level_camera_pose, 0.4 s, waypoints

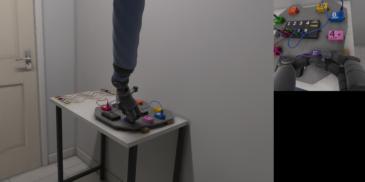R -5 457 1150, 20 84 50, 72 22 -65, 0, tips 0 -10 157, 15 13 160, -15 -1 155. Base. Camera 1335, 2 27 96, 100 -6 0
R499614538520584550572522435000t500500500i500500500m500500500 B500500500

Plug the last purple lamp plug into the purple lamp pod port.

R499618537517588544572519433000t500522484i500475486m500490493
